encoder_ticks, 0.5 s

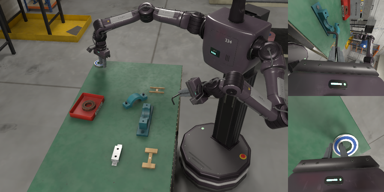R joints 106 65 -130 45 -73 24 -115, 467 -657 57, 6 0 -100, 11 -99 1, 22. L joints 50 40 -25 113 -84 8 152, 462 34 240, 9 -81 -58, 2 -58 81, 6. Torso joints 713. Base. Camera 1205 678 1076, -47 -59 -66, -76 65 -4
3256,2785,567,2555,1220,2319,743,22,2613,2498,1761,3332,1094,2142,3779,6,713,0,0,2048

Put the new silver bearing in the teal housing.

3255,2907,753,2840,1390,2148,1199,0,2613,2498,1761,3331,1095,2141,3778,0,713,0,0,2048
